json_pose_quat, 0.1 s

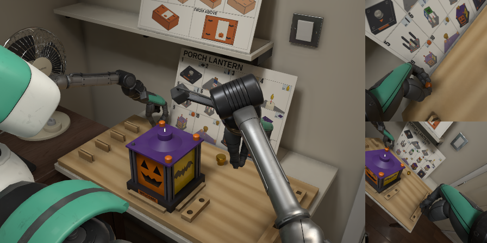R 413 -251 1115, 0 1 -100, 98 20 0, 0, tips 15 40 123, 24 48 125, 6 48 124, -10 42 61, -21 40 54. L 730 231 873, 0 0 -100, -93 36 0, 11, tips 15 -35 124, 24 -61 125, 6 -61 125, -10 -40 61, -21 -39 55. Base. Camera -119 -508 1556, 69 51 -52, 59 -81 0
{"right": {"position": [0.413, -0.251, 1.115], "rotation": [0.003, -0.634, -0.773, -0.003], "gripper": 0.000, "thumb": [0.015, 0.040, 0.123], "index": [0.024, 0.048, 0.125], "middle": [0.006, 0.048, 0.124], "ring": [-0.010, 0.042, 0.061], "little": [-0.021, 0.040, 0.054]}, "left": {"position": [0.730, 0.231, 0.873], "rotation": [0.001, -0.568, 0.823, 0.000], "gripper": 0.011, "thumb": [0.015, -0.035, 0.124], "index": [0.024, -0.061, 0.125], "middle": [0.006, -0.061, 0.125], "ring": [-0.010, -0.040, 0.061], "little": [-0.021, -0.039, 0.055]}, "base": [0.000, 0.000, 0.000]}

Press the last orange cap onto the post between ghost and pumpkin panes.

{"right": {"position": [0.412, -0.251, 1.116], "thumb": [0.015, 0.043, 0.122], "index": [0.024, 0.050, 0.125], "middle": [0.006, 0.049, 0.125], "ring": [-0.010, 0.042, 0.060]}, "left": {"position": [0.716, 0.223, 0.906], "gripper": 0.000, "thumb": [0.016, -0.044, 0.122], "index": [0.023, -0.056, 0.123], "middle": [0.006, -0.057, 0.124], "ring": [-0.010, -0.040, 0.059], "little": [-0.021, -0.039, 0.054]}}
